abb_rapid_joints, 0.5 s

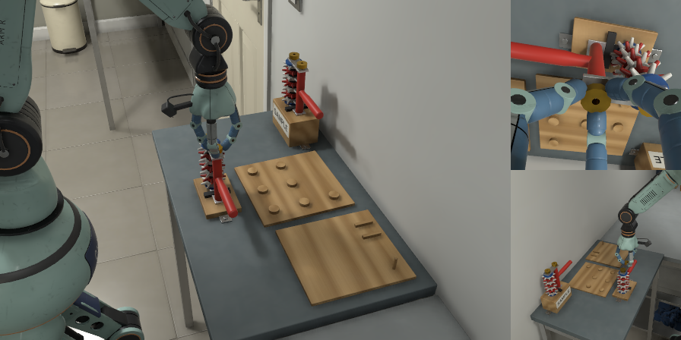R joints -3 3 127 -1 42 -67, 346 17 158, 1 0 -100, 33 94 0, 20, tips 0 -17 146, 16 9 146, -15 10 146. Torso joints 274. Base. Camera 172 -846 771, 23 76 -61, 96 -29 0
MoveAbsJ [-2.8,3.0,126.6,-0.6,41.8,-67.3], vmax, fine, tool0;
g_MoveTo 19.7;
Set_thumb [0.0,-17.5,146.3];
Set_index [15.9,8.7,146.2];
Set_middle [-15.2,9.6,146.3];
Set_torso [273.6];
Set_base [0.0,0.0,0.0];

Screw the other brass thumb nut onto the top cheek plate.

MoveAbsJ [-2.5,3.1,126.5,0.2,41.9,-6.1], vmax, fine, tool0;
g_MoveTo 5.1;
Set_thumb [0.0,-7.9,142.2];
Set_index [5.7,1.7,141.1];
Set_middle [-5.1,0.4,140.4];
Set_base [-0.2,0.1,0.0];
